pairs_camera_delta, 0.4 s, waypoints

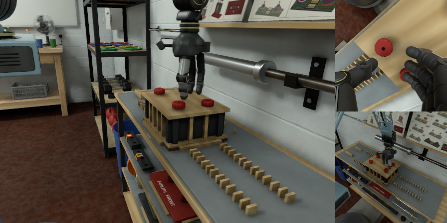R 64 -72 798, -1 95 32, 32 -30 90, 54, tips 0 -39 176, 30 37 178, 0 38 178, -30 37 178. Camera 389, 1 -94 -33

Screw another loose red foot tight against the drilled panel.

position x=-11 y=+3 z=-6 rotation rx=+0.5 ry=-40.6 rz=-14.2 grip=+1 thumb thumb_x=+0 thumb_y=+0 thumb_z=+0 index index_x=+0 index_y=+0 index_z=+0 middle middle_x=+0 middle_y=+0 middle_z=+0 ring ring_x=+0 ring_y=+0 ring_z=+0
